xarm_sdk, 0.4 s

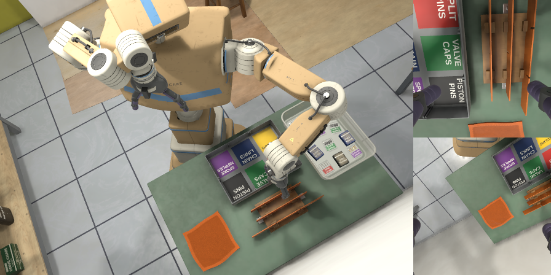R 254 44 618, 10 0 -100, 0 100 0, 126, tips 0 -74 146, 0 74 147. L 350 391 214, -1 0 -100, 83 56 -1, 92, tips 0 57 146, 0 -52 147. Base. Camera 658 331 1440, -36 -16 -92, -10 99 -13
right.set_servo_cartesian([254.0, 44.4, 618.0, -179.9, 5.5, 180.0])
right.set_gripper_position(850)
right.move_thumb(0.0, -74.4, 146.1)
right.move_index(0.0, 73.6, 146.7)
left.set_servo_cartesian([349.9, 391.1, 213.9, -179.7, -0.1, 124.2])
left.set_gripper_position(621)
left.move_thumb(0.0, 56.7, 146.2)
left.move_index(0.0, -52.1, 146.8)
base.move(0.0, 0.0, 0.0)

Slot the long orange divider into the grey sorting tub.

right.set_servo_cartesian([254.1, 44.3, 617.9, -180.0, 5.4, 180.0])
left.set_servo_cartesian([395.1, 423.7, 164.5, -180.0, 0.0, 124.2])
left.set_gripper_position(425)
left.move_thumb(0.0, 44.4, 146.2)
left.move_index(0.0, -32.9, 146.7)
base.move(0.0, 0.2, 0.0)
